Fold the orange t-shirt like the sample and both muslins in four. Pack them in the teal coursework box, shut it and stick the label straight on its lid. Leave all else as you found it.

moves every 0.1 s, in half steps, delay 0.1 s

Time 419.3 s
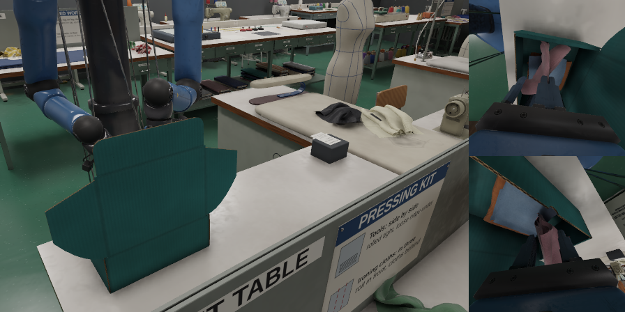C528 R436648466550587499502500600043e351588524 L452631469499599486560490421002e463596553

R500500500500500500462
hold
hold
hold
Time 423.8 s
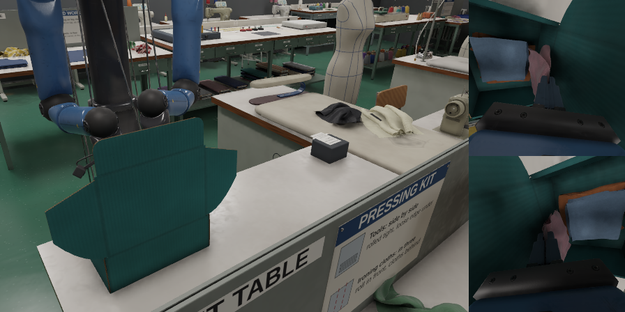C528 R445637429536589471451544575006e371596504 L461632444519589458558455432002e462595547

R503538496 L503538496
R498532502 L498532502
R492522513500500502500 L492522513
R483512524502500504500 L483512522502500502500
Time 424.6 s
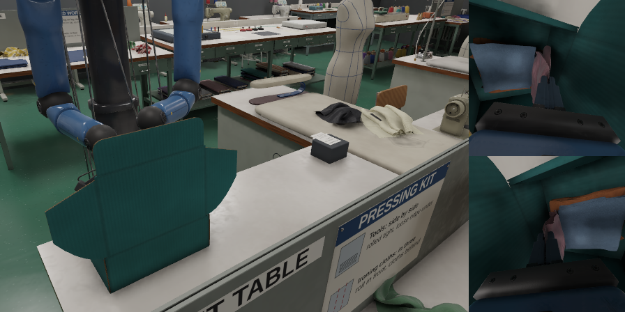C528 R442648433535589471451544575006e367595508 L458644448518589458558456431002e462596551

R476518533506500503500 L474522535505500505500
R476520533506500503500 L474524533507500505500
R478524531507498505500 L474530533507502505500
R481528527509498507500 L476534531507502507500
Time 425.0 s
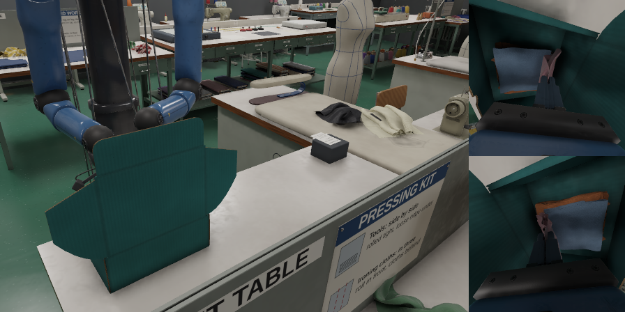C528 R437652440533591475449539577006e363593512 L453648456515591462559461429002e463596556

R483532526511498507500 L479536529509502507500
R483532524511498507500 L479538527511502509500
R483530522511498509500 L481536527511502511500
R484526520513498508500 L481534525513502510500
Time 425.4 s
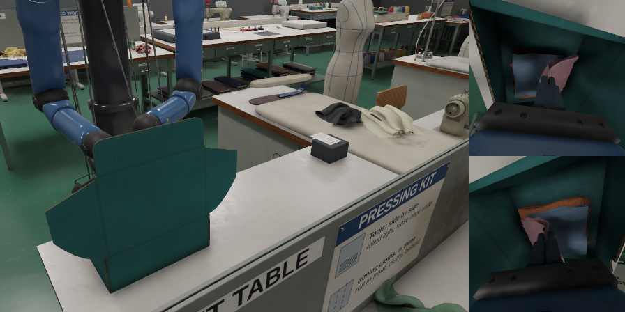C528 R433659446529594483446531579006e362593514 L448656462509594467560469426002e464596558

R486526520515498510500 L483534522513502510500
R486524520515498510500 L483532522516502512500
R487524522518496512500 L485532522516502512500
R486524520518496512500 L485530522518504512500
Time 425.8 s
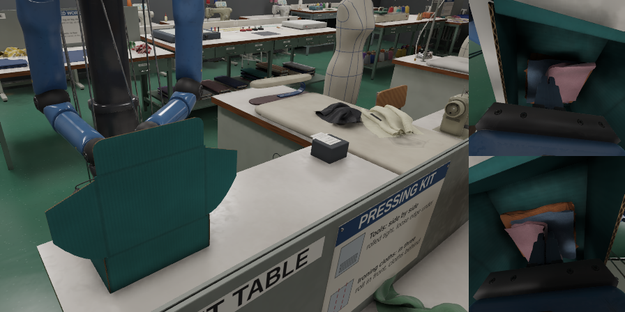C528 R430665450522597493443518580006e363594512 L443664467500597477561482423002e463596557

R489514511511498509500 L490520515513502508500
R493506507507500505500 L495510511507502505500
R497502504504500503500 L497506508504502503500
R497500504 L497504508504500501500
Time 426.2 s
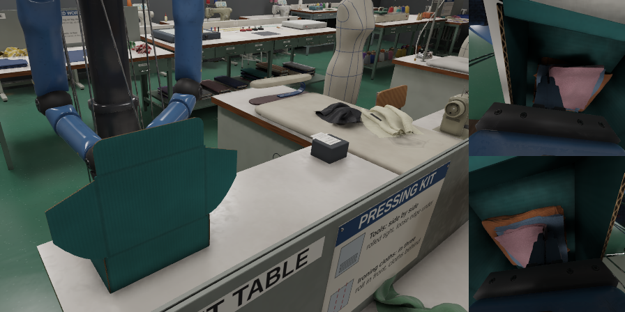C528 R427669454515599503441507580006e366594510 L441668470493599485560492421003e463596556

R498498502502500500500 L499502504504500500500
hold
hold
hold
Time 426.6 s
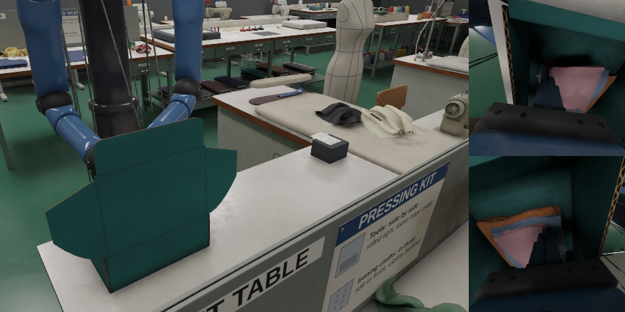C528 R427669455514599504441505580006e366594510 L440669471492599487560495421003e463596555

R500498498500500502510 L502500500502500500510
R500496498500500502508 L504500500502500500512
R502496500 L504502498502500500500
R500498500502500500514 L502502498502502502518
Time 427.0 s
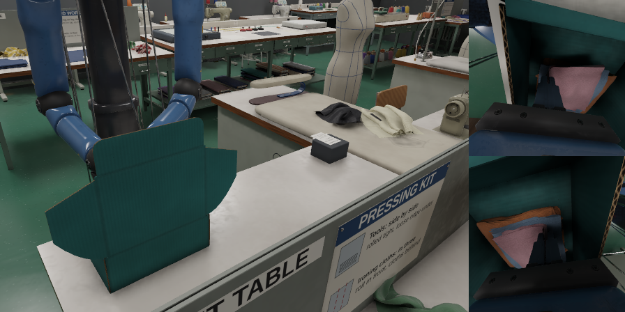C528 R427669454513599505441504580006e366595509 L441668471491599488561495421003e463596555

R498498502 L502500498504502501500
R499498504502500502512 L503496494504500501508
R499500504 L503496494504500501500
R498500502502500502500 L503498494502500502500
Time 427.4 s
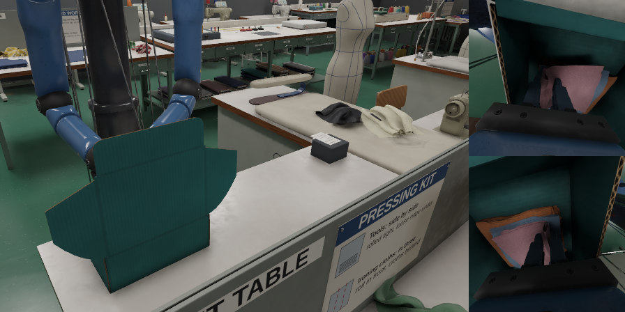C528 R427669455513599506441503580024e366595509 L441669470490599490560498420026e463596553

R496500502 L501500496502500502500
R498498502 L500500500
R497496504502500502500 L500496502
R493496509 L499494504500500502500
